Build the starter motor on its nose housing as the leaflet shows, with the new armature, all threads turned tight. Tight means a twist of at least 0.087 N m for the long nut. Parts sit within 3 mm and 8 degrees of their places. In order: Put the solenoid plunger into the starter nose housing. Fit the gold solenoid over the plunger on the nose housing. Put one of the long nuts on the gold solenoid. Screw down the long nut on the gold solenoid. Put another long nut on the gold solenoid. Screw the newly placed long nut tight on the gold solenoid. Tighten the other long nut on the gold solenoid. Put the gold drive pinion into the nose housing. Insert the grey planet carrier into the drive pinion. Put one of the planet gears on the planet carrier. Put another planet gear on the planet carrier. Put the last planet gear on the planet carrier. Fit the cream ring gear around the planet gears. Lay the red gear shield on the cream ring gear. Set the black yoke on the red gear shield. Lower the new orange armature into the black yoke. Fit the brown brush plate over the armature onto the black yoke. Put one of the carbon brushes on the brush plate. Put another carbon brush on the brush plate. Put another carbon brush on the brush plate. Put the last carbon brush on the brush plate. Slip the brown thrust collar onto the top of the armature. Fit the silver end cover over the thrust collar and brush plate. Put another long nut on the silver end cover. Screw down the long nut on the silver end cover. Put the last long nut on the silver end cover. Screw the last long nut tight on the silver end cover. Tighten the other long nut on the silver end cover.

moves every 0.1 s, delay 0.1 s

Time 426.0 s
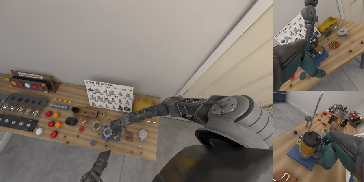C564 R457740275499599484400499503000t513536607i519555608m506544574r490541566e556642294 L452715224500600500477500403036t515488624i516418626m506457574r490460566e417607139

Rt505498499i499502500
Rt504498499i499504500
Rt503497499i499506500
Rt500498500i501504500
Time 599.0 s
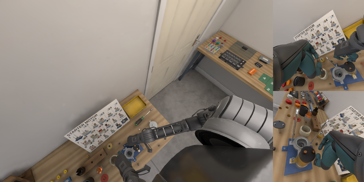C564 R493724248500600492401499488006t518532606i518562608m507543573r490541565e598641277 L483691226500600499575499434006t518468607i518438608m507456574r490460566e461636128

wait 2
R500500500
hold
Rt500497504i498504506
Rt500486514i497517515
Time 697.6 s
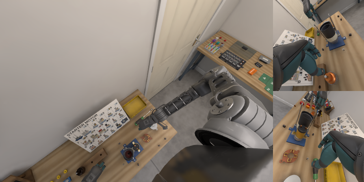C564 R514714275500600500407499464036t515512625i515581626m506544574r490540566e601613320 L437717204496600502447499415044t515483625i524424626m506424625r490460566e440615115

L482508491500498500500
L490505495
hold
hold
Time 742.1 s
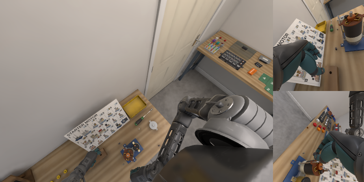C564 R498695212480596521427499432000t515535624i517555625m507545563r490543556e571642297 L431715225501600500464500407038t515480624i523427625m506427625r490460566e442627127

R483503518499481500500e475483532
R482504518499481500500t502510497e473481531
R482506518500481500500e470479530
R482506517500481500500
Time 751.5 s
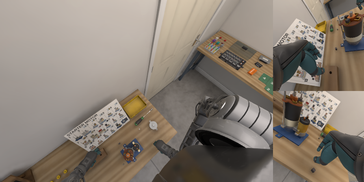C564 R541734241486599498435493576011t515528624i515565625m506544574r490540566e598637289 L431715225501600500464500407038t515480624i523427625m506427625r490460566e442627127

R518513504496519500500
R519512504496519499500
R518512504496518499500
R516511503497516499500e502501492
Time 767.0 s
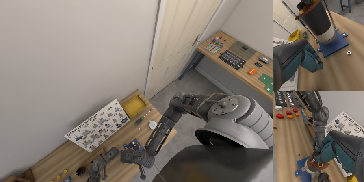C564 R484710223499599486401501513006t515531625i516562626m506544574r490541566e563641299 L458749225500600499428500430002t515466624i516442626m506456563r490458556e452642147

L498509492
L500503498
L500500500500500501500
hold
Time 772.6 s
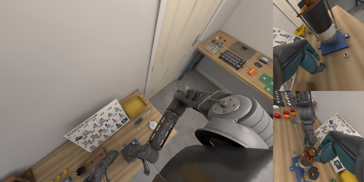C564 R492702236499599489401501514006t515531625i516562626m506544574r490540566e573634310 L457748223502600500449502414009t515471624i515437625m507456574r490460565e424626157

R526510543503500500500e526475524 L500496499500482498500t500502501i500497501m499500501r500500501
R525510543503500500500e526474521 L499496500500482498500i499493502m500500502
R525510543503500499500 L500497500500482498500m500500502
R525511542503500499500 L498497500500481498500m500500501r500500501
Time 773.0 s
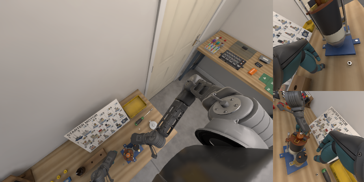C564 R502706254499600494401500514006t515531625i516562626m506544574r490541566e584623319 L457747223505600501473502404009t515470624i515436625m506456573r490460565e428627149

R524510541504500500500 L498497499501481498500t500501500
R523510537 L499497499500482498500
R519511530502500500500 L499497498500482498500
R512513521502500500500 L497496500500482499500
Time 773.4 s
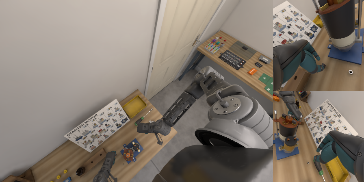C564 R512710270499600498401500514006t515531625i516562626m506544574r490540566e594614323 L457745223508600502499502400010t515471624i515435626m506456574r490460566e435630141

R507514510e499499501 L498497497500482499500
R502509504e497501501 L498497499500482498500
R500503502 L498497499500482498500
L498497499500482498500
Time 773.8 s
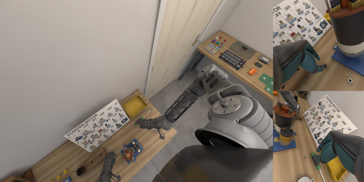C564 R514714275499600499401499514006t515531625i516562626m506544574r490541566e594614323 L456744222509599504526502403010t515471624i515435626m506456574r490460566e443632135

L498497499500481498500
L498497499500481498500
L498498498500482499500
L498498498500482499500
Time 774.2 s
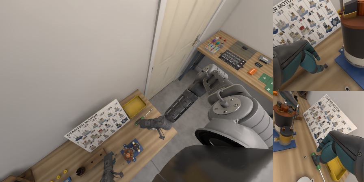C564 R515714275499600499401500514006t515531625i516562626m506544574r490541566e594613323 L455743221511599507551500414010t515471624i515435626m506456574r490460566e451634131

L498497499500483499500
L499498500500489499500
hold
L500500500
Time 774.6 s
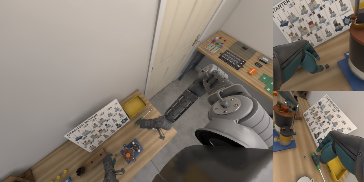C564 R515714275499600499401500514006t515531625i516562626m506544574r490541566e594614323 L454742221510599509566500425010t515471624i515435626m506456574r490460566e455636130

hold
L501502500
L504509503
L508517506
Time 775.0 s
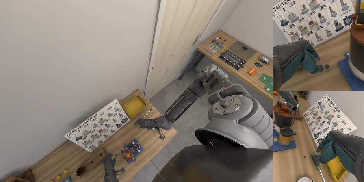C564 R515714275499600499401499514006t515531625i516562626m506544574r490541566e594614323 L455743221510599509566500425010t515471624i515435626m506456574r490460566e456636131

L507520505
L503520503
L500516500
L500512501
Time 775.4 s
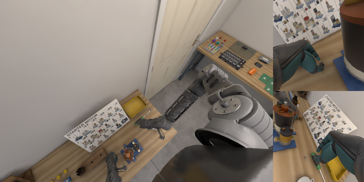C564 R515714275499600499401500514006t515531625i516562626m506544574r490541566e594614323 L457751223510599509566500425010t515471624i515435626m506456574r490460566e461640135

L500507500
hold
hold
Lt500494500i500505500
hold
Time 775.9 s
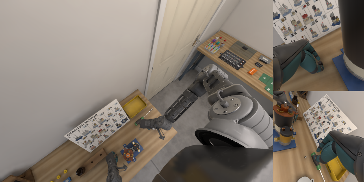C564 R515714275499600499401499514006t515531625i516562626m506544574r490540566e594614323 L457753223510599509566500425009t515470625i515436626m506456574r490460566e462641137

Lt500495500i501506500
Lt500495500i501506500
Lt500495500i501506500
Lt500499500i500503500
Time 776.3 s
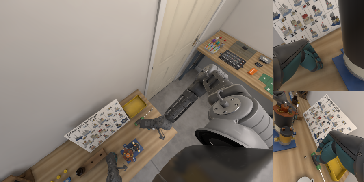C564 R515714275499600499401499514006t515531625i516562626m506544574r490541566e594614323 L457753223510599509566500425000t515465625i516442626m506456574r490460566e462641136

Lt500495498i500505498
Lt501491496i502509496m500500497r500500497
Lt501488495i502511495
Lm500500497r500500497
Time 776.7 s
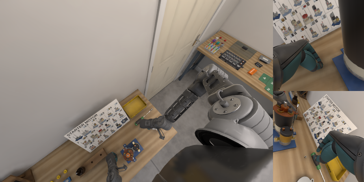C564 R515714275499600499401500514006t515531625i516562626m506544574r490541566e594614323 L457753223510599509566500425000t515464624i517444625m506456572r490460564e462641136

Lt501489497m500500497r500500497
Lm500500497
Lm500500497r500500497
L500498500
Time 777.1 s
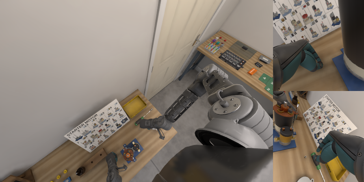C564 R515714275499600499401499514006t515531625i516562626m506544574r490541566e594614323 L457753223510599509566500425000t515464624i516444625m506456568r490460560e462641136

L500487500m500500497r500499497
L500474499
L500462499
L500454500m500500497r500499498
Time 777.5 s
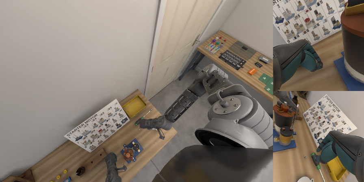C564 R515714275499600499401499514006t515531625i516562626m506544574r490540566e594614323 L457744223510599509566500425000t515464624i516444625m506456566r490459557e458637131

L500449501e479479480
L500448500e479478482
L500448500e480479484
L501450500500501500500e481479486
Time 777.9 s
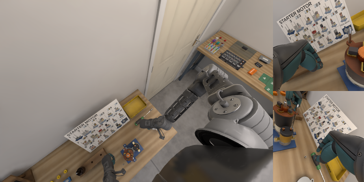C564 R515715275499600499401499514006t515531625i516562626m506544574r490541566e594614323 L457722223510599509566500425000t515464624i516444625m506456563r490458556e450629123

L503456501500508500500
L507463502500515500500
L515470502500518499500
L524475503500518499500
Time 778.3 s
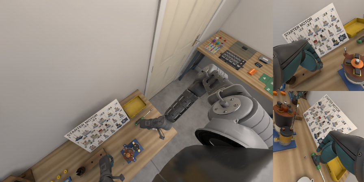C564 R515715275499600499401499514006t515531625i516562626m506544574r490541566e594614323 L460706223512599507552499415000t515464624i516444625m506456563r490458556e441620120

R500500500 L530482504500519500500
L533488505500519500500
L535491505500519499500
L536492505500518499500
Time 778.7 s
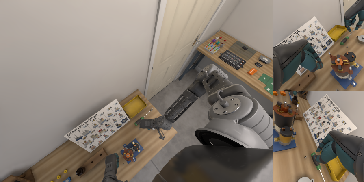C564 R515715275499600499401499514006t515531625i516562626m506544574r490541566e593614323 L474700225514599503528499404000t515464624i516444625m506456563r490458556e438620122

L536494506500518499500
L535497505500518499500
L529506504500517499500
L522515503500515500500
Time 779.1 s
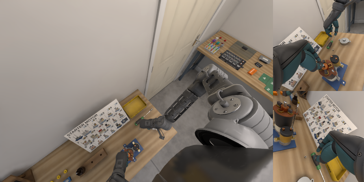C564 R515715275499600499401500514006t515531625i516562626m506544574r490541566e593614323 L488699227515599499502499400000t515464624i516444625m506456563r490458556e438624127

L512521502500509500500
L505520501500504499500
L501513500
hold
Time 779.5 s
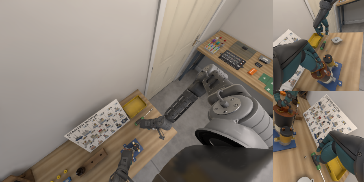C564 R515715275499600499401500514006t515531625i516562626m506544574r490541566e593614323 L491707228515599498493499400000t515464624i516444625m506456563r490458556e438627131

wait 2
L500500500500499500500
L499501499501498500500
L499503499
L499505499t502488496m500499499r500499500
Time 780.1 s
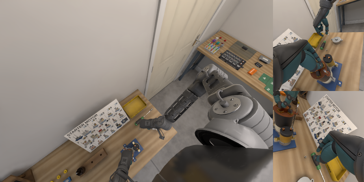C564 R515715275499600499401500514006t515531625i516562626m506544574r490541566e593614323 L491707227515599499495500400000t515464624i516444625m506456563r490458556e439627130

L500506501
L500506501
L500505500
L500504500e498501503
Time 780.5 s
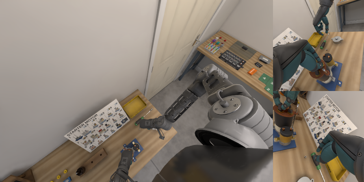C564 R515715275499600499401500514006t515531625i516562626m506544574r490540566e593614323 L491709227515599499495500400000t515463624i516444625m506455562r490457556e440628130

L500504500
L500504501
L501503500
hold
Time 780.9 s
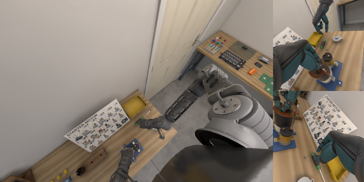C564 R515714275499600499401499514006t515531625i516562626m506544574r490541566e593614323 L491711227515599499495500400000t515463624i516443625m506455562r490457556e440628131

hold
hold
Lt501494498i501506498
Lt500499500i500501500
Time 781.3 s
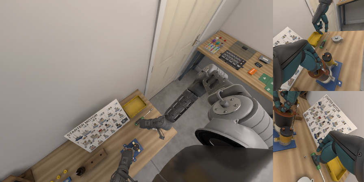C564 R515714275499600499401499514006t515531625i516562626m506544574r490541566e593614323 L491711227515599499495500400000t515464624i516443625m506455562r490457556e440628131

Lt500502500i500498500
Lt500503500i500497500
hold
hold
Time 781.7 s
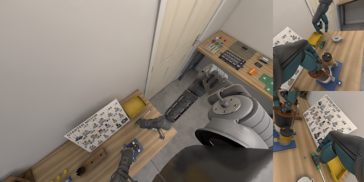C564 R515714275499600499401499514006t515531625i516562626m506544574r490541566e593614323 L491711227515599499495500400004t515467624i516440625m506455562r490457556e440628131

Lt500501500i499499500m500501505r500502504
Lt500501500i499499500m500501504r500501505
Lm500501507r500501505
Li500499500r500501506
hold
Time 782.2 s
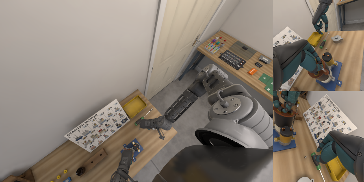C564 R515714275499600499401499514006t515531625i516562626m506544574r490541566e593614323 L491711227515599499495500400005t515468624i515439625m507456569r490459561e440628131

Lm500500502r500501503
Lm500500502r500500502
L500494500m500500502r500500501
L500484500m500500502
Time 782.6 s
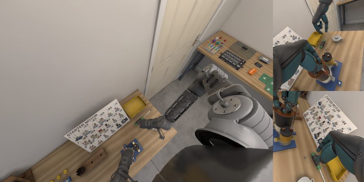C564 R515714275499600499401499514006t515531625i516562626m506544574r490541566e593614323 L491711227515599499495500400005t515468624i516438625m507457572r490460566e440628131

L499475500m500500502
L499470500
L500475500
L501487500
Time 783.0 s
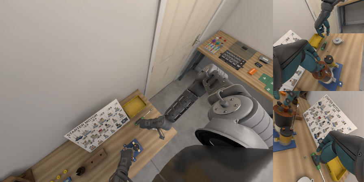C564 R515714275499600499401499514006t515531625i516562626m506544574r490541566e593614323 L491700227515599499495500400005t515468624i516438625m507457574r490460566e437625129

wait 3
L500500500
Lt500502501i500498501
Lt500511502i499487502
Lt500526502i499472501
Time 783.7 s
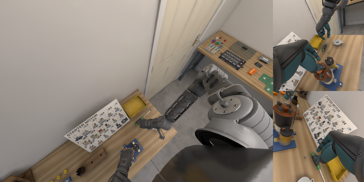C564 R515714275499600499401499514006t515531625i516562626m506544574r490541566e593614323 L491699227515599499495500400011t515471625i515434627m507457574r490460566e437624129

Lt500536499i500464498
Lt500532497i500471496
Li501485497
hold
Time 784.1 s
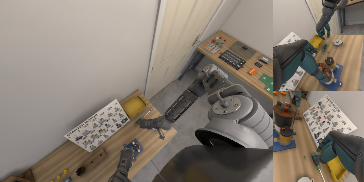C564 R515714275499600499401499514006t515531625i516562626m506544574r490541566e593614323 L491699227515599499495500400068t515510624i515396624m507457574r490460566e437624129

hold
hold
R506494506 L499490498t500486501i499511501
R512490514 L496483493500499500500t500485501
R522493526 L489492483500498501500t500487498i500513498
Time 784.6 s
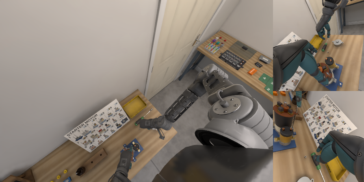C564 R516713276499600499401500514006t515531625i516562626m506544574r490541566e596610324 L490696227515599499495500400058t515503625i515402625m507457574r490460566e436622128

R528500533 L483509472t500491492i500513489
R534504537 L480519466500498502500t501489485i501514483
R533505538 L479523465500497502500t501491485i501510486
R530505533 L479525466499497502500t501489490i501510493
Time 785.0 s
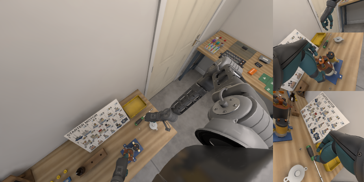C564 R528713290499600499401499514006t515531625i516562626m506544574r490541566e605599325 L483700215513599500498500400033t516487613i516421611m507457574r490460566e435613118

R525504529 L479525466499497502500t500498498i500499501
R520503522 L478524466500498502500t500495498i500504499m500500498r500500498
R515502517 L479524465500498502500t501496499i501505499m499500500r500501500e503486488
R508502510 L478525466500497502500r500500501e505489489
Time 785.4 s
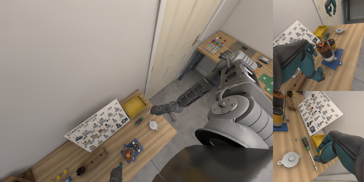C564 R538714301499600499401499514006t515531625i516562626m506544574r490541566e609593325 L474710201511599500502499400023t516480607i516427608m507457573r490460565e436606112

L479525466500497502500r500500501
L479525466500497502500t500498500m500500501
R500500499 L479524466500498502500
L480524467500498502500t500500499i500502500
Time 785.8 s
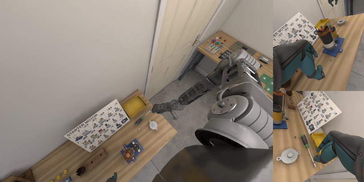C564 R539715303499600499401499514006t515531625i516562626m506544574r490541566e610593325 L465720187508600500506500400018t517477606i517431607m506457574r490460566e442604107

L479524467500497502500t500498499i500504499m500500498r500500498
L479525467500497502500t500499500i500499500m501500500r500500501
L479524466499498503500m500500501r500500501
L478524464499497503500r500500501
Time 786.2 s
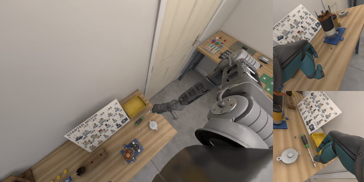C564 R539715303499600499401499514006t515531625i516562626m506544574r490541566e610593325 L457731173506600500509500400015t517475606i517432607m506457574r490460566e463608100

L476524465499497503500
L478524466499497502500
L478523469500498503500
R500500500 L481520472500498502500
